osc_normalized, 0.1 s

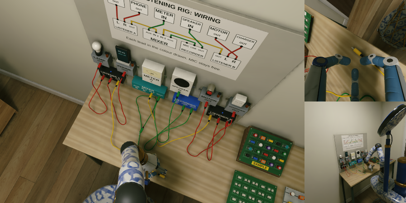R 355 -81 42, -1 -56 -83, 4 83 -56, 26, tips 0 -21 133, 18 10 132, -18 10 132. Base. Camera 199 -93 1282, 35 13 -93, 38 -92 1

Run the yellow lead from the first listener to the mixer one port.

[0.000, 0.000, 0.000, 0.000, 0.000, 0.000, 0.64, 0.000, 0.000, 0.000, 0.000, 0.000, 0.000, 0.000, 0.000, 0.000, 0.000, 0.000, 0.000]
